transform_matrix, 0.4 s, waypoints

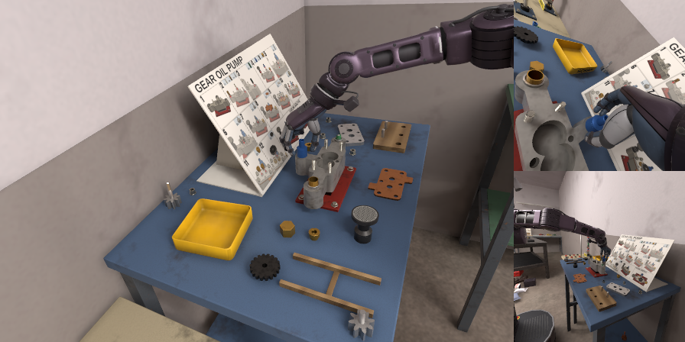R 615 -310 95, 0 -1 -100, 87 50 0, 35, tips 12 15 105, 20 62 105, 5 63 106, -9 34 51, -18 33 47. Base. Camera 373 333 518, 41 -71 -57, -90 -43 -10
matrix: -0.499 0.867 0.004 0.615 0.867 0.499 -0.006 -0.310 -0.008 0.000 -1.000 0.095; gripper: 0.035; thumb: 0.012 0.015 0.105; index: 0.020 0.062 0.105; middle: 0.005 0.063 0.106; ring: -0.009 0.034 0.051; little: -0.018 0.033 0.047
base: 0.000 0.000 0.000

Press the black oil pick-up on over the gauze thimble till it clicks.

matrix: -0.499 0.867 0.004 0.615 0.867 0.499 -0.007 -0.310 -0.008 0.000 -1.000 0.110; thumb: 0.012 0.016 0.105; middle: 0.005 0.064 0.106; ring: -0.009 0.034 0.054; little: -0.017 0.033 0.049
